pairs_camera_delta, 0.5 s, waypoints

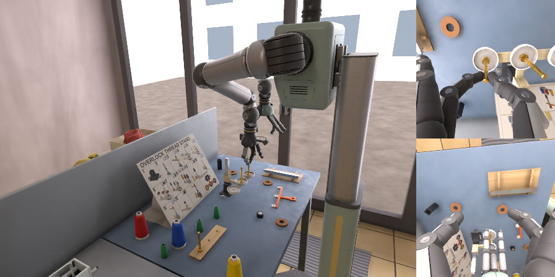R 305 -45 1468, 5 94 33, 85 13 -51, 69, tips 0 -44 145, 23 103 129, 0 43 147, -23 100 132. L 200 110 1328, 2 94 33, -65 26 -72, 2, tips 0 11 145, 23 -88 141, 0 -9 146, -23 -91 139. Base. Camera 701, -5 -94 -33

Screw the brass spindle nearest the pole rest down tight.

R: position x=+0 y=+0 z=+0 grip=-1 thumb thumb_x=+0 thumb_y=+0 thumb_z=+0 index index_x=+0 index_y=-1 index_z=+0 ring ring_x=+0 ring_y=+3 ring_z=-3 | L: position x=+1 y=+0 z=-1 rotation rx=+1.0 ry=+57.0 rz=+19.9 grip=-2 thumb thumb_x=+0 thumb_y=-13 thumb_z=-6 index index_x=+0 index_y=+0 index_z=-1 middle middle_x=+0 middle_y=+18 middle_z=-9 ring ring_x=+0 ring_y=+2 ring_z=+1
